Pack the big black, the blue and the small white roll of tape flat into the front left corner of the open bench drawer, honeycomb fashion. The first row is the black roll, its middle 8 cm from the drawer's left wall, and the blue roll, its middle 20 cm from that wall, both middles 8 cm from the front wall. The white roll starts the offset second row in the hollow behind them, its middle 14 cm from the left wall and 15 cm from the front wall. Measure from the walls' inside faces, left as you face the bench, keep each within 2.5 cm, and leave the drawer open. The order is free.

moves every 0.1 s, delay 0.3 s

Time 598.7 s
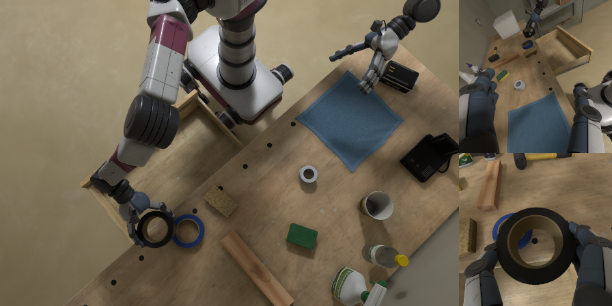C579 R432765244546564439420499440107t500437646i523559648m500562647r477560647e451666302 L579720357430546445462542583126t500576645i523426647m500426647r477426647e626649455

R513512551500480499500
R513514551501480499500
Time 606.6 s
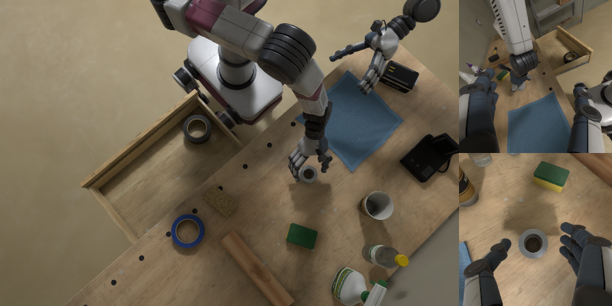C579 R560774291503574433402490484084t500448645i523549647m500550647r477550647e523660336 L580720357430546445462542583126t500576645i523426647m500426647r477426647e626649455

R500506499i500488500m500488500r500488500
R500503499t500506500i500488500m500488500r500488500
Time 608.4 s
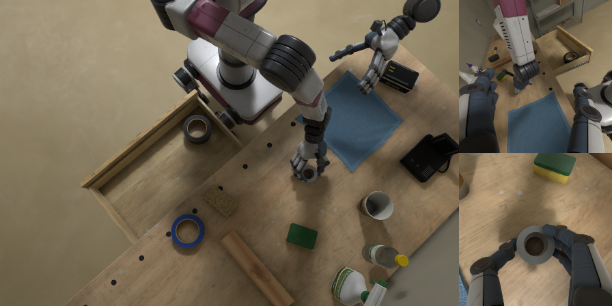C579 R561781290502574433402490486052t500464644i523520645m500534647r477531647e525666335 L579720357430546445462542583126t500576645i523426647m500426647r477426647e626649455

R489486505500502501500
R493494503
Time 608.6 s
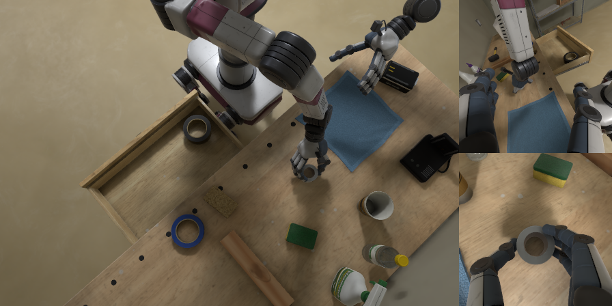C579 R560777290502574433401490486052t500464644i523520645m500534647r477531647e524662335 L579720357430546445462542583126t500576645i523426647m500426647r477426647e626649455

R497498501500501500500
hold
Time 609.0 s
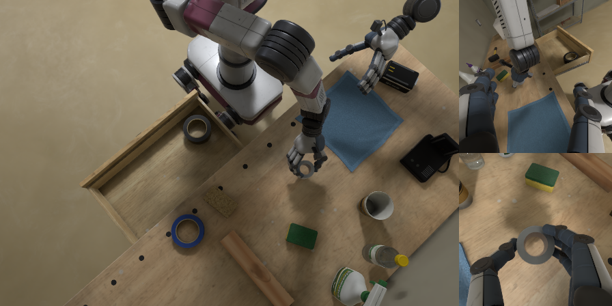C579 R555770292500574433401490488052t500464644i523520645m500534647r477531647e521655336 L579720357430546445462542583126t500576645i523426647m500426647r477426647e626649455

R477493512501504500500
R464492517500507500500
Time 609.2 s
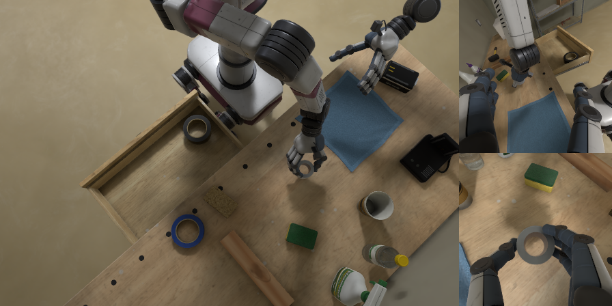C579 R555770292500574433401490489052t500464644i523520645m500534647r477531647e521655336 L579720357430546445462542583126t500576645i523426647m500426647r477426647e626649455

R454493521500509500500e494483504
R450495524500509501500
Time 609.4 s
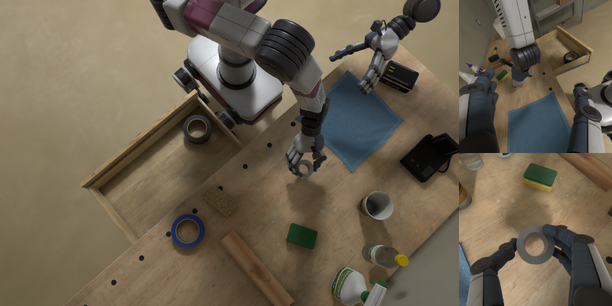C579 R554769293499574433401490490052t500464644i523520645m500534647r477531647e521654336 L580720357430546445462542583126t500576645i523426647m500426647r477426647e626649455

R449498524500509501500
R449501523500509501500
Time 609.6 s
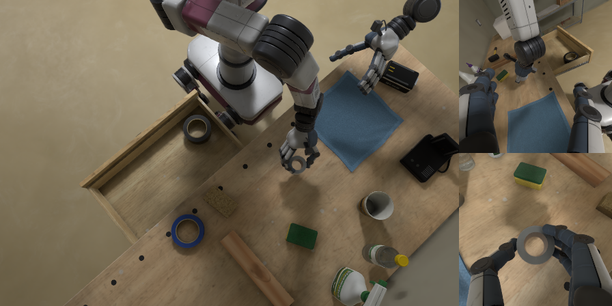C579 R546768297497574433401490494052t500464644i523520645m500534647r477531647e519650336 L579720357430546445462542583126t500576645i523426647m500426647r477426647e626649455

R448504523500508500500
R448506522500508500500
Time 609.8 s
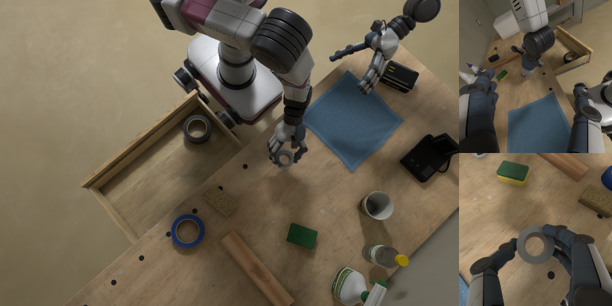C579 R535766302492574434400490501052t500464644i523520645m500534647r477531647e518647337 L579720357430546445462542583126t500576645i523426647m500426647r477426647e626649454

R448510520500507501500
R448515517501505501500
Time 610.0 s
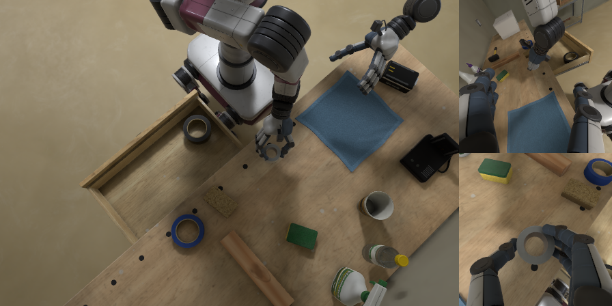C579 R524766307488574434401490507052t500464644i523520645m500534647r477531647e517645336 L579720357430546445462542583126t500576645i523426647m500426647r477426647e626649454

R449521514501504501500
R452527510500501501500
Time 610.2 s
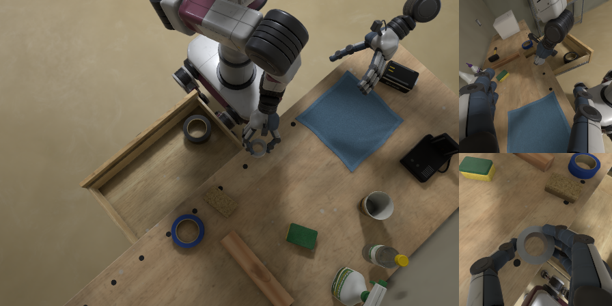C579 R513768311485574435401491513052t500464644i523520645m500534647r477531647e516646335 L579720357430546445462542583126t500576645i523426647m500426647r477426647e626649455

R454532506500497500500
R455535503500493500500
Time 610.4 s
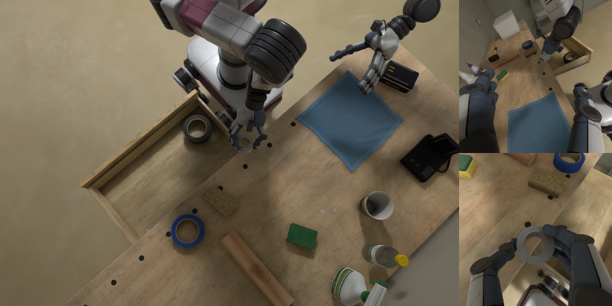C579 R502771315482575436402490516052t500464644i523520645m500534647r477531647e515651331 L580720357430546445462542583126t500576645i523426647m500426647r477426647e626649455

R456537501500489500500
R457538500500485500500e490570489
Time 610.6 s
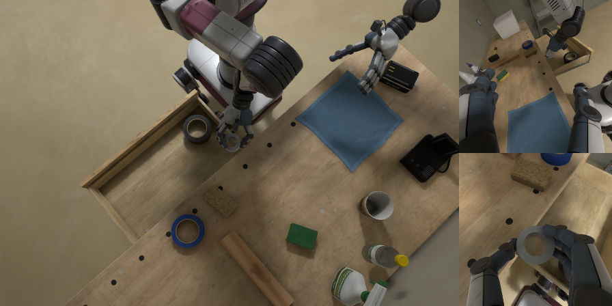C579 R491776317481574436402490517052t500464644i523520645m500534647r477531647e515659327 L579720357430546445462542583126t500576645i523426647m500426647r477426647e626649455

R458538500500483500500e487572495
R462540501500483500500
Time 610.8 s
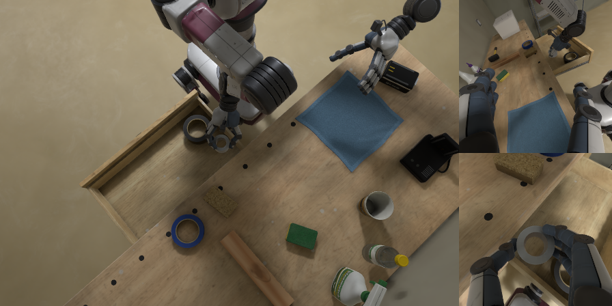C579 R482784318484575435401490513052t500464644i523520645m500534647r477531647e514672322 L580720357430546445462542583126t500576645i523426647m500426647r477426647e626649455

R468543502500484500500
R480542502500489501500
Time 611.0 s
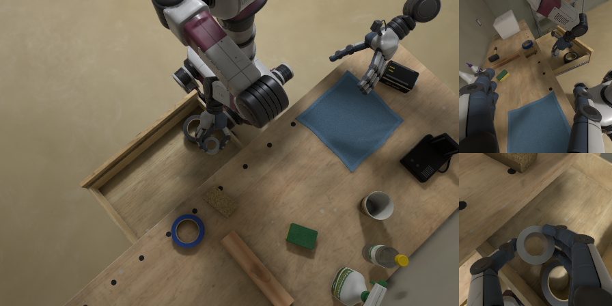C579 R473792318491575434400490502052t500464644i523520645m500534647r477531647e512687319 L579720357430546445462542583126t500576645i523426647m500426647r477426647e626649455

R491538501500495501500e489536509
R498529500e495522508
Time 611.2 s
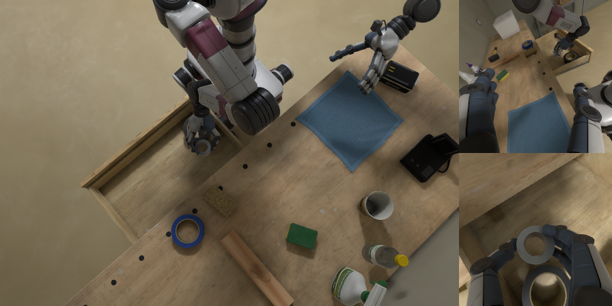C579 R464801318500575433401490489052t500464644i523520645m500534647r477531647e508702318 L580720357430546445462542583126t500576645i523426647m500426647r477426647e626649455

R500519500e497513506
R500512501
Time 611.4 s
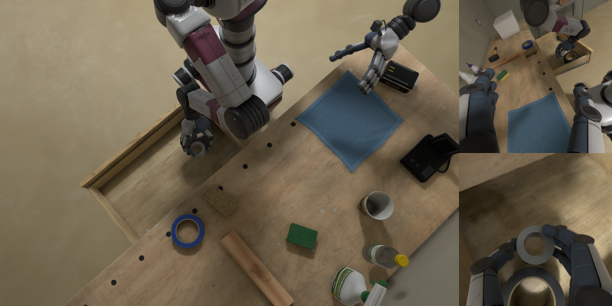C579 R460810318506574433403490480052t500464644i523520645m500534647r477531647e503714320 L579720357430546445462542583126t500576645i523426647m500426647r477426647e626649455

R500508501500500500500t500522494i500497499m500483496r500485496
R500504500t500508499i500499500m500494499r500495499
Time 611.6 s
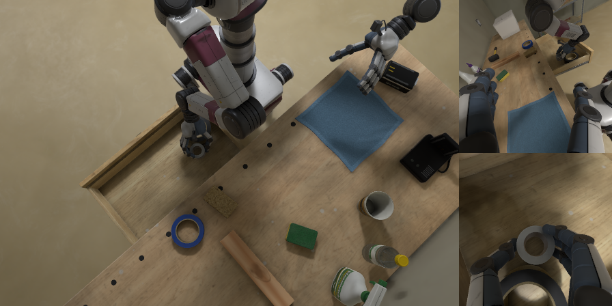C579 R459817318507574433403490479052t500464644i523520645m500534647r477531647e502720322 L579720357430546445462542583126t500576645i523426647m500426647r477426647e626649455

Rt500499500i500501500m500501500r500501500
Rt500498500i500502500m500502500r500502500
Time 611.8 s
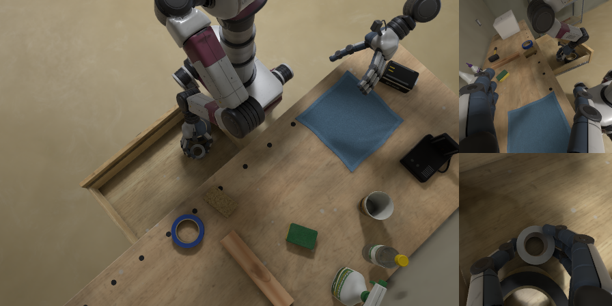C579 R459820318507574434403490479052t500464644i523520645m500534647r477531647e502721322 L579720357430546445462542583126t500576645i523426647m500426647r477426647e626649455

R500500500t500497500i500504500m500503500r500503500
Rt500496500i500505500m500504500r500504500
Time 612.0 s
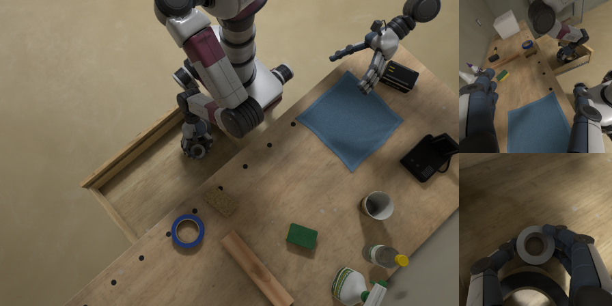C579 R459821318507574433403490479053t500464644i523520645m500535647r477531647e501722323 L579720357430546445462542583126t500576645i523426647m500426647r477426647e626649455

Rt500487500i500521502m500511500r500513500
Rt500490500i500521502m500509500
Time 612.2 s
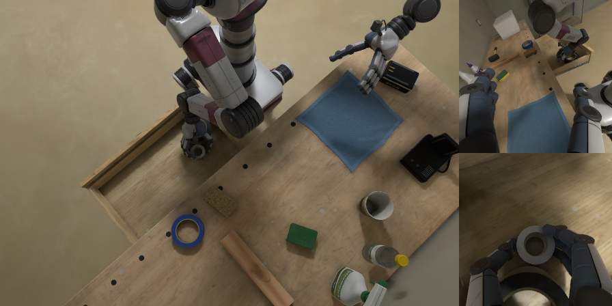C579 R459821318507574434403490479056t500462645i523521645m500536647r477533647e501722323 L579720357430546445462542583126t500576645i523426647m500426647r477426647e626649455

Rt500494500i500518501m500506499
Ri500509500
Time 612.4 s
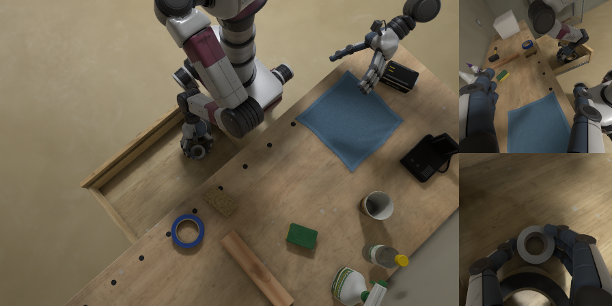C579 R459821318507574434403490479059t500461645i523523645m500538647r477534647e501722323 L579720357430546445462542583126t500576645i523426647m500426647r477426647e626649455

R500498500
R500489499i500502500
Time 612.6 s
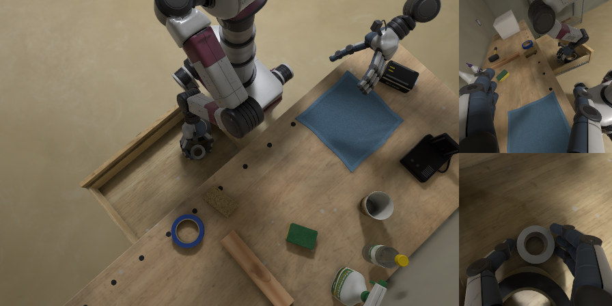C579 R459821318507574434403490479073t500454645i523537647m500545647r477542647e501722323 L579720357430546445462542583126t500576645i523426647m500426647r477426647e626649455

R499478497t500496500i500505500m500504500r500504500
R498466491500502500500t500488500i500513500m500512500r500512500e506472489
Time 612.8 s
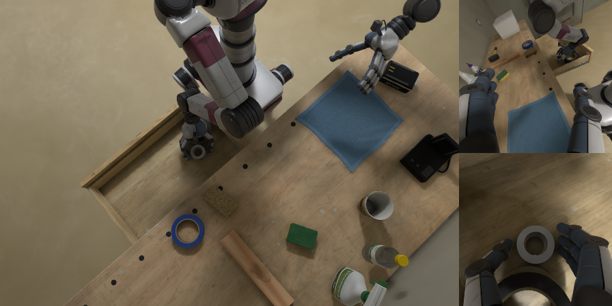C579 R459821318507574434403490479076t500452645i523544647m500546647r477546647e501722323 L579720357430546445462542583126t500576645i523426647m500426647r477426647e626649455

R498457484500503500500t500479500i500520500m500519500r500517500e506460486
R497454476499505500500t500477501i500521501m500521501r500521501e504452485
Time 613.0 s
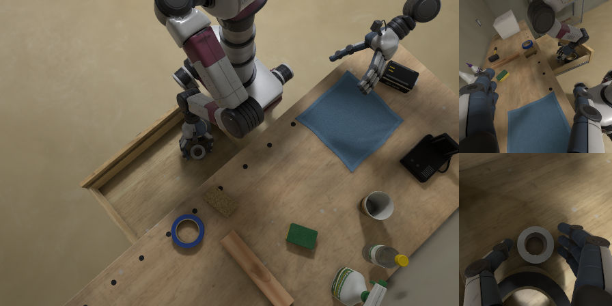C579 R459819318507574433403490479076t500452645i523545647m500546646r477546647e502721322 L579720357430546445462542583126t500576645i523426647m500426647r477426647e626649455

R495455470499506500500t500484500r500515500e503446486
R494456466499507500500t500491500i500509499m500508500r500509499
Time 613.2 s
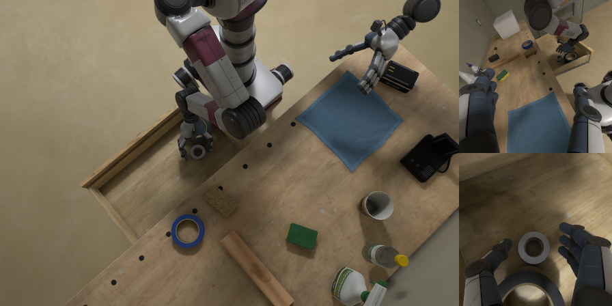C579 R459812316506574434403490480083t500449645i523549647m500550647r477550647e503715320 L579720357430546445462542583126t500576645i523426647m500426647r477426647e626649455

R495458463499508500500t500494499i500505499m500504499r500505499
R495460460498509500500t500496499
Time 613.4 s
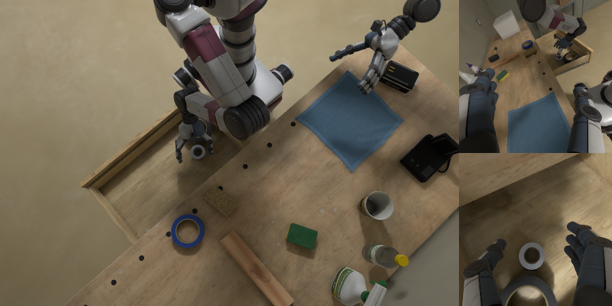C579 R458802311504574433402490483111t500435646i523564647m500564647r477563648e504705316 L579720357430546445462542583126t500576645i523426647m500426647r477426647e626649455

R496462459498509501500e498442503
R496466456499509501500e498447507
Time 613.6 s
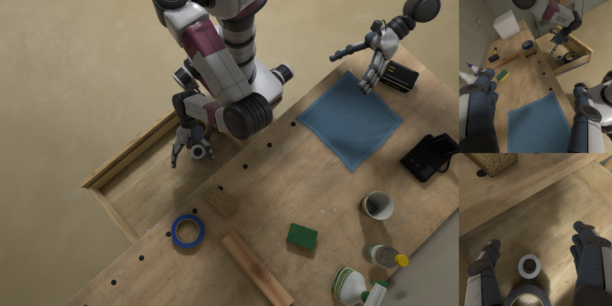C579 R457792304500574433401490488125t500428646i523571647m500571647r477570647e504693314 L579720357430546445462542583126t500576645i523426647m500426647r477426647e626649455

R498470453499509501500m500501500e497453509
R499475450498510501500e498464509
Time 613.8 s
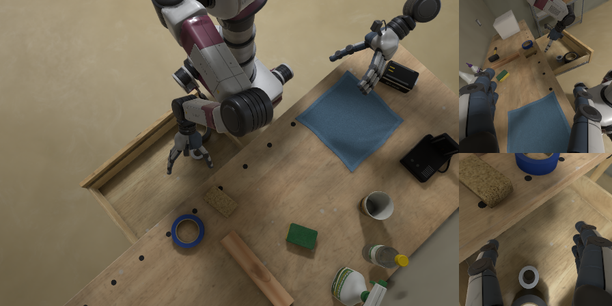C579 R456784296496573432401490495126t500425645i523574647m500573647r477573647e502679312 L579720357430546445462542583126t500576645i523426647m500426647r477426647e626649455

R501482448498511501500e500476508
R502489445499511501500e502489505
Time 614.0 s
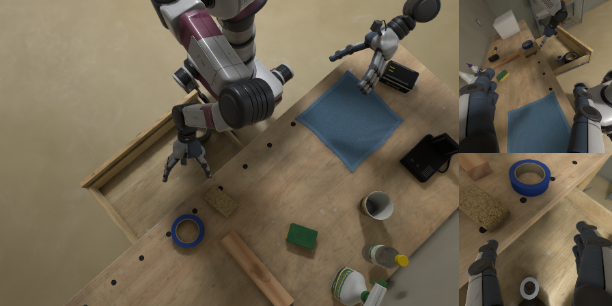C579 R455776287491573432401489501126t500425645i523574646m500573646r477574647e502667314 L579720357430546445462542583126t500576645i523426647m500426647r477426647e626649455

R503495446499511501500e504503502
R504501452499510501500e506510500
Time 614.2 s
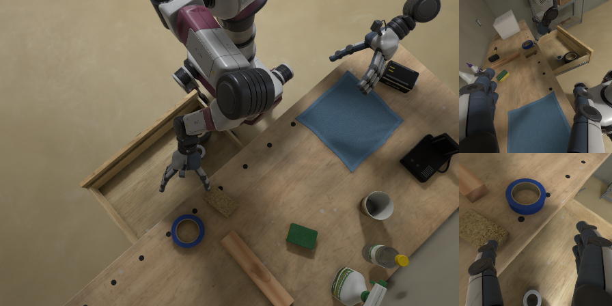C579 R454772279487572432401489506126t500424645i523574646m500574646r477574647e501659316 L579720357430546445462542583126t500576645i523426647m500426647r477426647e626649455

R504505462499508501500e508518499
R503505475
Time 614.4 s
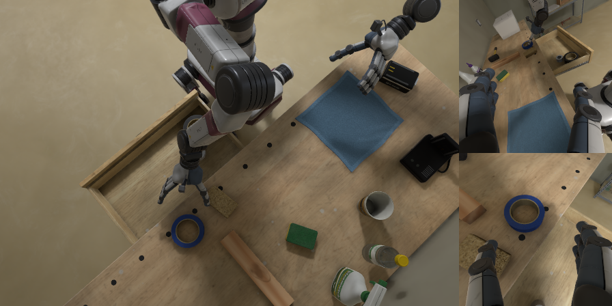C579 R455768264480571433402488517126t500424645i523574646m500574646r477574647e501656317 L579720357430546445462542583126t500576645i523426647m500426647r477426647e626649455

R502504486499502500500
R500502494
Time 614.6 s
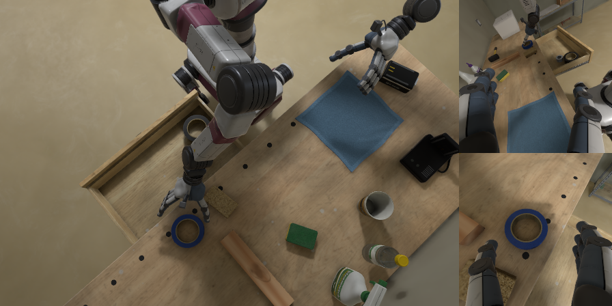C579 R455768253474571434404488524126t500424645i523574646m500574646r477574647e502658316 L579720357430546445462542583126t500576645i523426647m500426647r477426647e626649455

R500501498
hold
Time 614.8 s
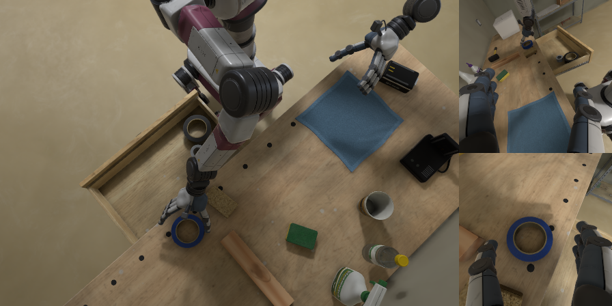C579 R456769247472570435405487528126t500424645i523574646m500574646r477574647e503661316 L580720357430546445462542583126t500576645i523426647m500426647r477426647e626649455

hold
R500506494500501501500
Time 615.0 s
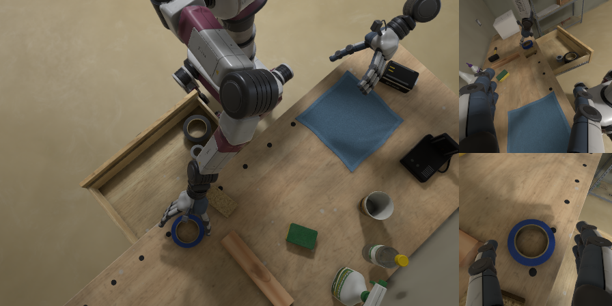C579 R456770246471570435405488529126t500424645i523574646m500574646r477574647e503662316 L579720357430546445462542583126t500576645i523426647m500426647r477426647e626649455

R500512488500502501500
R500518488500502500500
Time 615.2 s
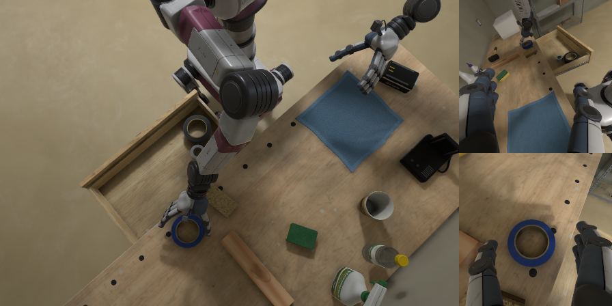C579 R456770246471570435405488529126t500424645i523574646m500574646r477574647e503663316 L579720357430546445462542583126t500576645i523426647m500426647r477426647e626649455

R499522491500502500500t500505500i500495500m500495500r500496500
R499519494t500513500i500488500m500487500r500488500
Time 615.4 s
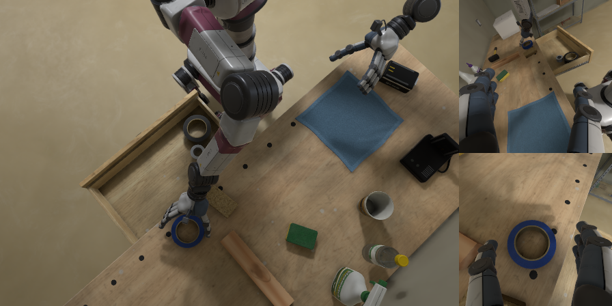C579 R456771244470570435405487530126t500424645i523574646m500574646r477574647e503664316 L579720357430546445462542583126t500576645i523426647m500426647r477426647e626649455

R500514497i500488500r500488500
R500509499t500510500i500489500m500489500r500489500
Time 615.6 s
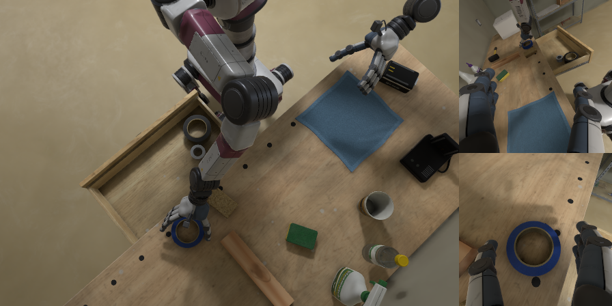C579 R456775242469570436406487531126t500424645i523574646m500574646r477574647e504668315 L579720357430546445462542583126t500576645i523426647m500426647r477426647e626649455

R499507500t500507500i500489500m500489500r500489500
Rt500506500i500489500m500489500r500489500
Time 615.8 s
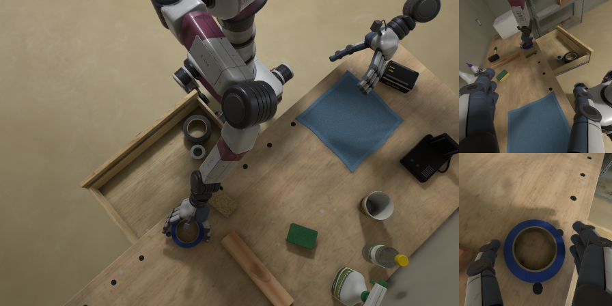C579 R456779240468570436406487532116t500432645i523566647m500565647r477566647e504673314 L579720357430546445462542583126t500576645i523426647m500426647r477426647e626649455

Rt500500501i500499500m500499500r500499500
Rt500513503i500497501m500497501r500493501
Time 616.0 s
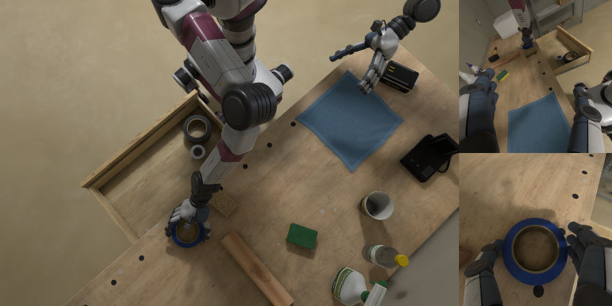C579 R456781240468570436406487532105t500437645i523560647m500560647r477560647e504676314 L579720357430546445462542583126t500576645i523426647m500426647r477426647e626649455

Rt500527503i500492501m500493501r500487502
R500499500t500530502i500488501m500489501r500484502
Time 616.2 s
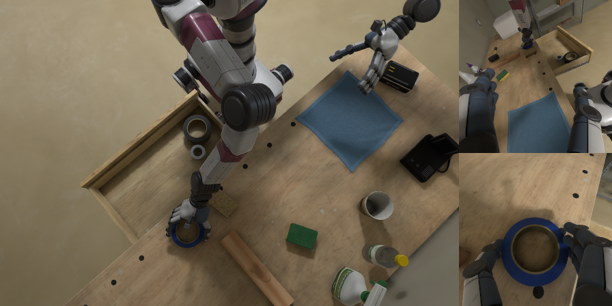C579 R456781240468570436406487532100t500437645i523554647m500555647r477559647e504676313 L579720357430546445462542583126t500576645i523426647m500426647r477426647e626649455

R500492500t500529500i500485500m500484500r500475501
R499483501t500528498i500489499m500482500r500470500
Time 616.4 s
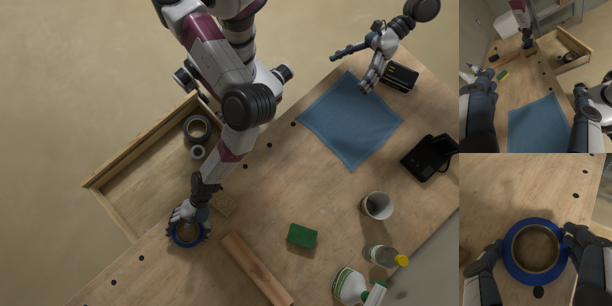C579 R456781240469570436406487532098t500439646i523554647m500555647r477560646e504676313 L580720357430546445462542583126t500576645i523426647m500426647r477426647e626649455

R498475507500502500500i500492499m500480499r500468500
R497474512500503500500e507477509
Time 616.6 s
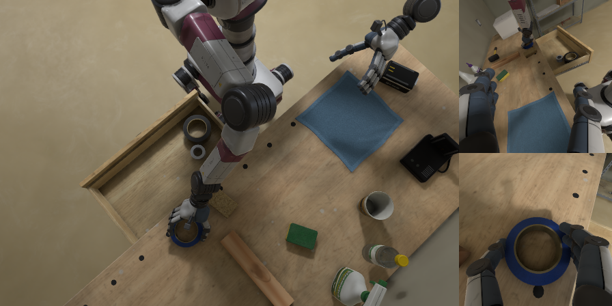C579 R456781240468570436406487532093t500444647i523546648m500554647r477563646e504676314 L579720357430546445462542583126t500576645i523426647m500426647r477426647e626649455

R498481512500503500500
R498490510
